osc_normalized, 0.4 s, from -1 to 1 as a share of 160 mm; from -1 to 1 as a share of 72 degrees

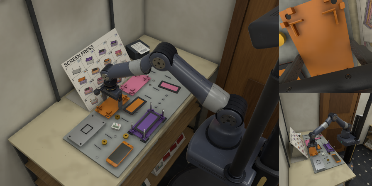R 651 105 32, 0 0 -100, 100 0 0, 99. Base. Camera -94 852 1153, 42 -57 -71, -80 -60 -1

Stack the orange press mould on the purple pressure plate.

[-0.198, 0.000, 0.364, 0.000, 0.000, 0.000, -0.64, 0.000, 0.000, 0.000]
